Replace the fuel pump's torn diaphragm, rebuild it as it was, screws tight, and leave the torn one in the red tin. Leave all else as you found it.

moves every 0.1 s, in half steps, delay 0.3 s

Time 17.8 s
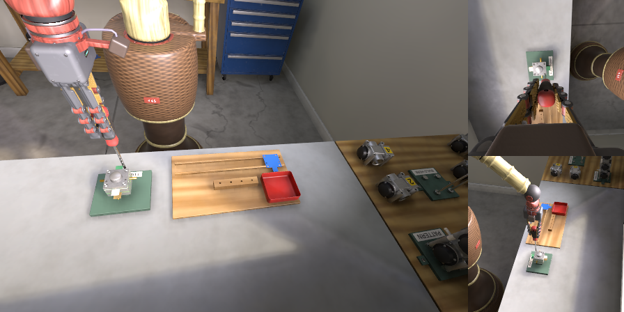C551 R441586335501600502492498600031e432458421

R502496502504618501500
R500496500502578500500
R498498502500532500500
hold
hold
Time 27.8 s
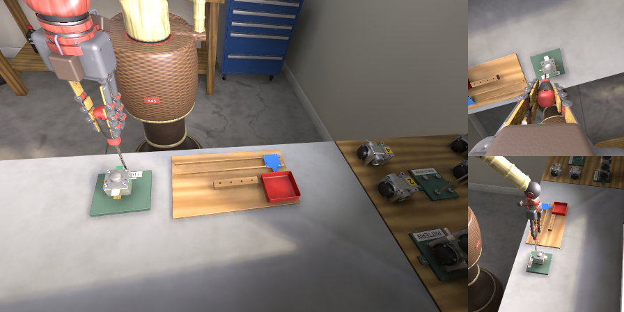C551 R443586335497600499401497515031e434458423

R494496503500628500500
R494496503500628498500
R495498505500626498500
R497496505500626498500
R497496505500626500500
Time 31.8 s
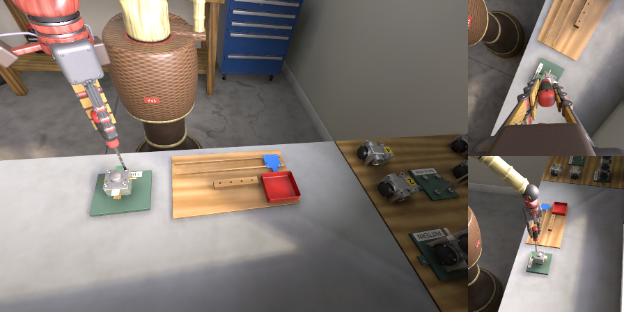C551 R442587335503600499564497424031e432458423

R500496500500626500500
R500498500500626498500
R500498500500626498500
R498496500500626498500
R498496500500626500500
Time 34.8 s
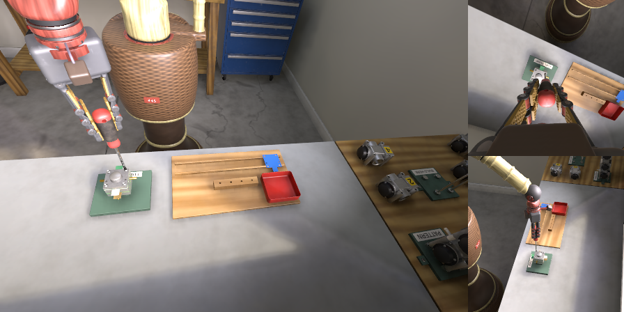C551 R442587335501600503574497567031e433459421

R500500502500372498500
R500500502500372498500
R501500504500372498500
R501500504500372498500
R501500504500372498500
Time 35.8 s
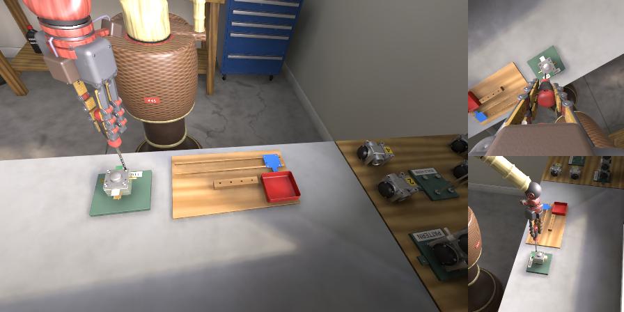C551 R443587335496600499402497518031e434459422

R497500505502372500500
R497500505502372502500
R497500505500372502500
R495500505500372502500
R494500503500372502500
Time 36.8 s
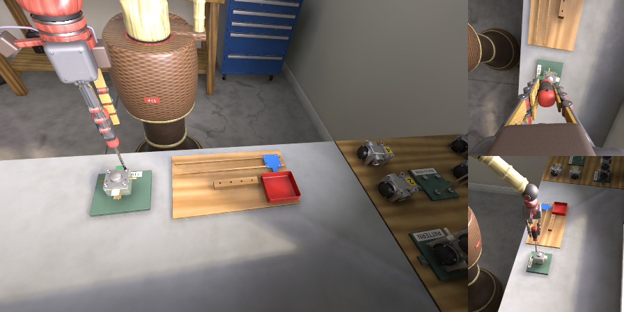C551 R442587336502600498547497412031e432458423

R500490502500596500500
R500496502502620500500
R500496500500626500500
R500496500500626500500
R498496500500626498500
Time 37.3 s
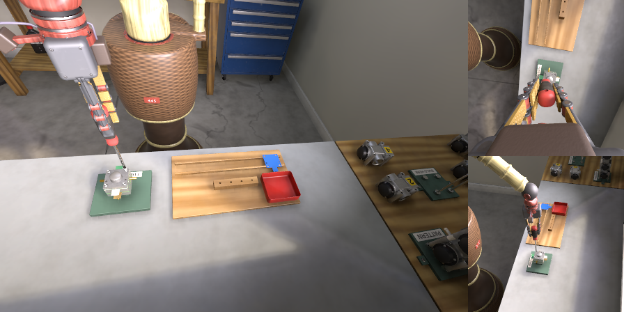C551 R443586336502600498528497404031e432457424

R498496500500626498500
R498496500500628498500
R498496500500628500500
R498496500500626500500
R498498500500626498500
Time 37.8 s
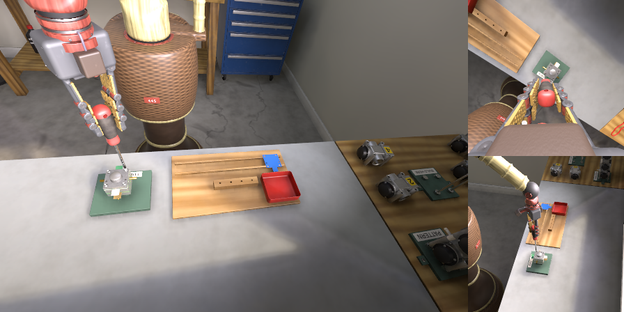C551 R443586335499600497426497432031e433457424

R498496500500626498500
R496496501500628498500
R496494501500628500500
R494496501500628500500
R494496503500626498500
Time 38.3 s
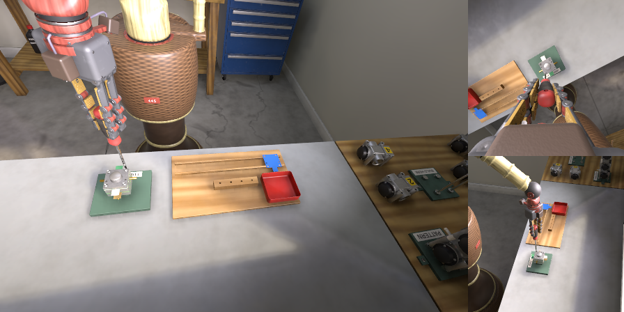C551 R443586335497600500407497536031e434458423

R496498503500626498500
R496496503500626500500
R496496503500626500500
R496496503500628498500
R497496505500628498500
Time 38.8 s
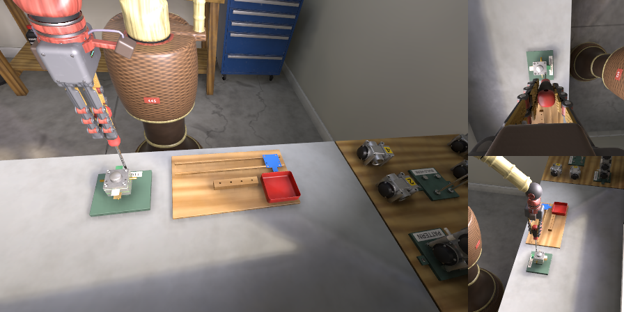C551 R442586335499600503492497600031e433459421

R497496505500618500500
R499498504500576500500
R498498502500532500500
hold
hold
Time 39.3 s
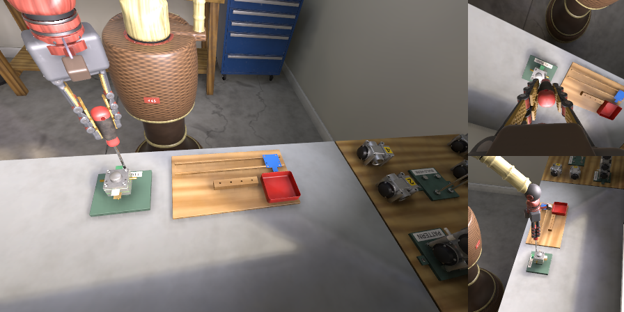C551 R442585335502600502584497555031e432459422

R498502502
R498508502500492500500
R498506502500452500500
R498502500500408500500
R500500500498384500500
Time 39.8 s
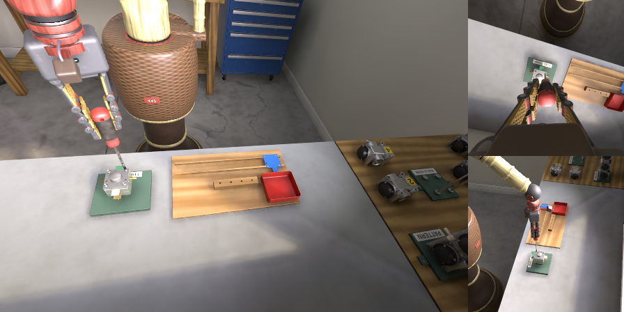C551 R442586335502600502587497549031e432459421

R500500500498378500500
R500500502498378500500
R500500500500378500500
R500500502500378500500
R500500502500378498500
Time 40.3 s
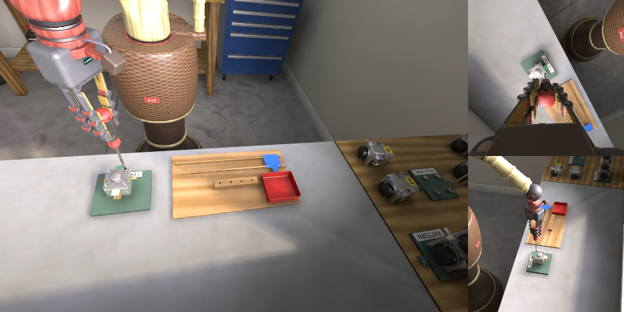C551 R442587335500600503531498595031e433459420

R501500504500378498500
R501500504500378498500
R501500504500378500500
R499500504502378500500
R499500504502376500500
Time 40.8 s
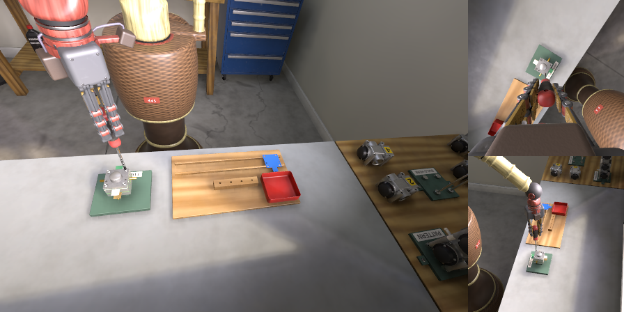C551 R442587335497600501431497572031e434459421

R497500507502376500500
R497500507500378500500
R497500507500378500500
R497500505502378502500
R496500503502378502500
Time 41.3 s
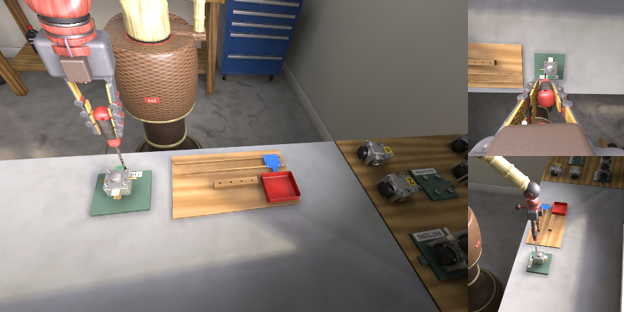C551 R443587335497600498404497473031e434458423

R496500503502378502500
R495500505500378500500
R495500505500378500500
R494498503500386500500
R496494503500426502500
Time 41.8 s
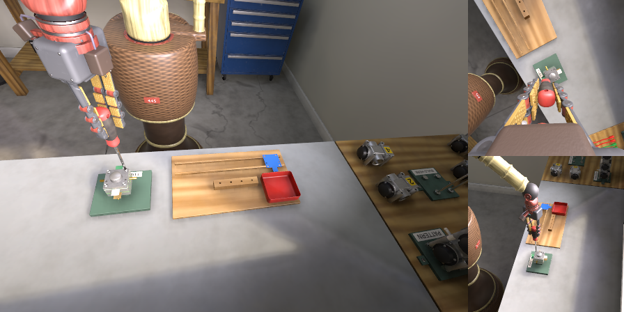C551 R443587335501600497488497401031e433458424

R498486502500478502500
R500482502500542500500
R500482502500592500500
R500486502500618500500
R500488498500622500500
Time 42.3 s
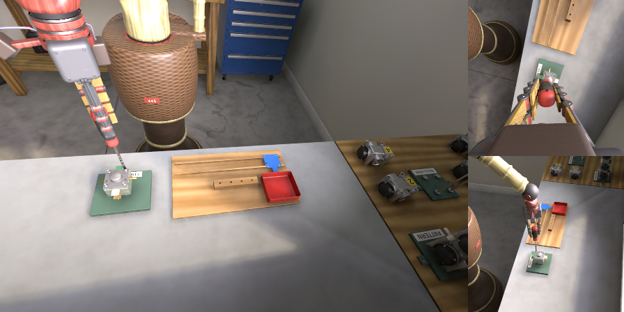C551 R442586336502600498549497413031e432458424

R495492495500622498500
R492494491500620498500
R487496486500620500500
R487496482500622500500
R484496479500622500500
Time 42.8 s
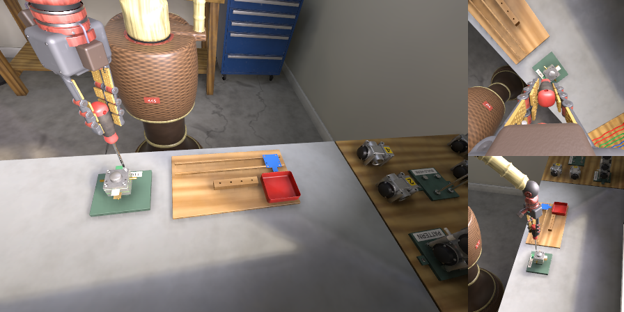C551 R442584335500600497449497414031e433457425

R482496477500622498500
R479496475500622498500
R480496477498622500500
R480496477498622500500
R482496479500622500500
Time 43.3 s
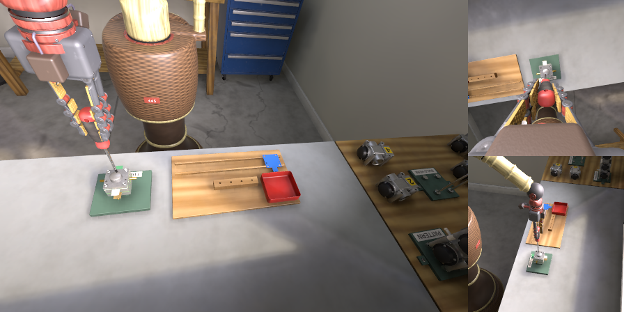C551 R439583329498600500400498503031e432459420

R483496483500622498500
R485498486498622498500
R488498492498622500500
R491500498500622500500
R496502501500622500500
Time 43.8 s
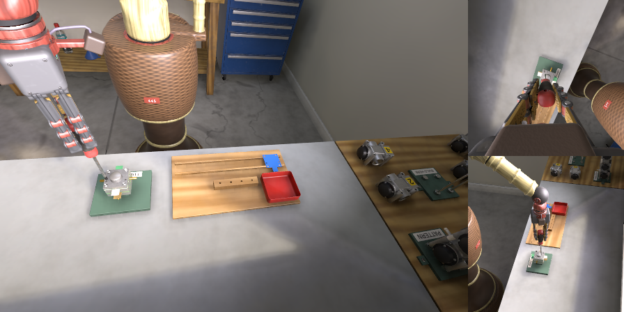C551 R435583323498600502456497590031e431462414

R498506502500622498500
R499508504500620498500
R499508504500614498500
R498504502500574500500
R498498502500530500500
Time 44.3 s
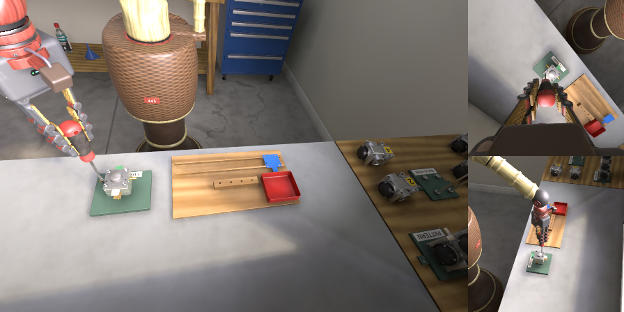C551 R433585322501600503558497581031e430463413

hold
hold
R498504502
R498508502500492500500
R500508502500452500500
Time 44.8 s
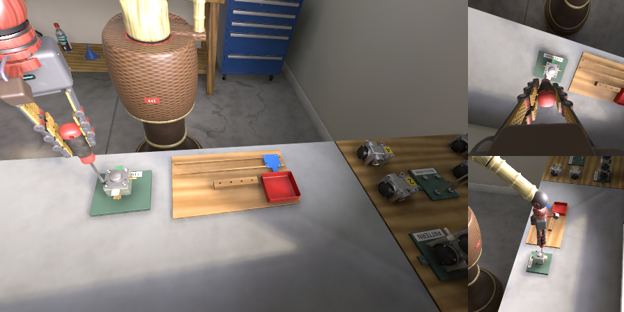C551 R433586323502600502587497549031e429464412

R500502500498406500500
R500502500498378500500
R500502500500372500500
R502502500500372500500
R502502502498372500500
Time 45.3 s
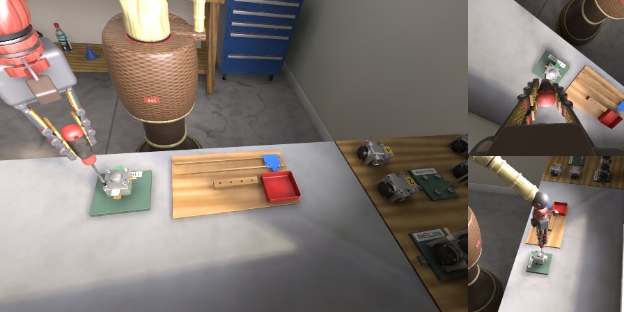C551 R433587322501600503567497574031e429464411

R503502504498370500500
R501500504500372498500
R501500504500372500500
R501500504500372500500
R501500504500372500500
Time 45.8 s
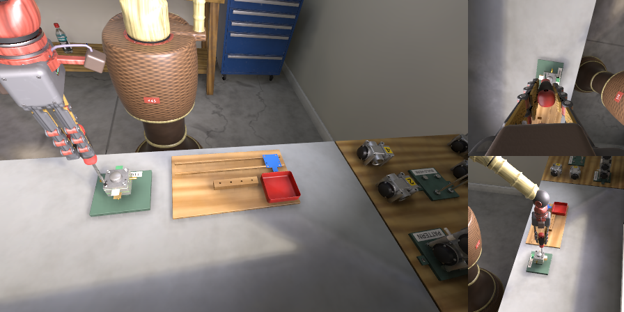C551 R434588322497600501452497588031e431464411

R499500504502372500500
R499500504502372500500
R499500506502372500500
R499500506500374500500
R497500507500374500500
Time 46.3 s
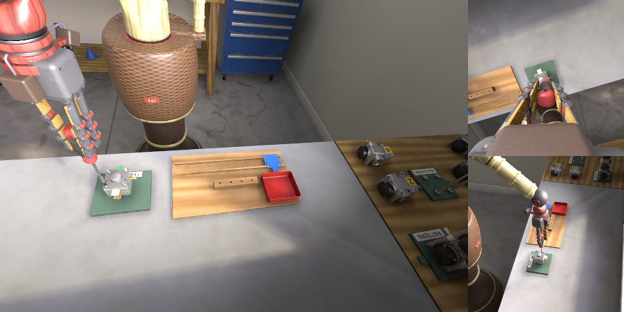C551 R434587322497600499400497506031e431463413

R497500507500374502500
R497500505500372502500
R497500505500372502500
R496500503500374502500
R496500503500374502500
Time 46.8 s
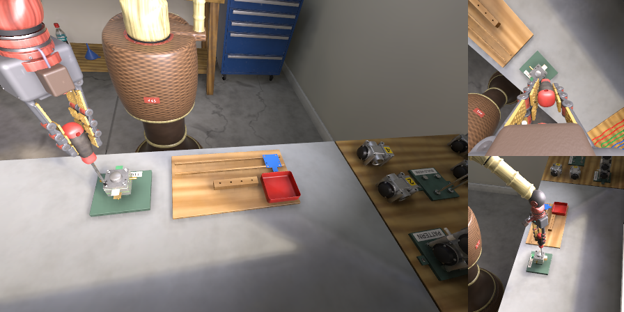C551 R434587323500600496461497408031e430462415

R496498503500382502500
R496494503500422502500
R499488504500476502500
R501486504500544500500
R501490504500596500500
